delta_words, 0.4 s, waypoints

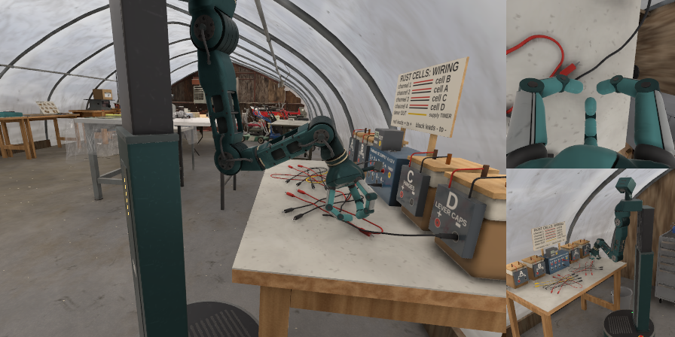R 270 278 580, 23 84 -49, -61 -27 -75, 23, tips 0 -22 136, 16 9 136, -17 10 136. Base. Camera 327, 1 25 97, 100 -2 0

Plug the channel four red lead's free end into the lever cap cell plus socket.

R right 19 down 6 away 42 tipaway 1 cw 3 tipleft 1 open 1t500500501i502501501m499501501 B500500500
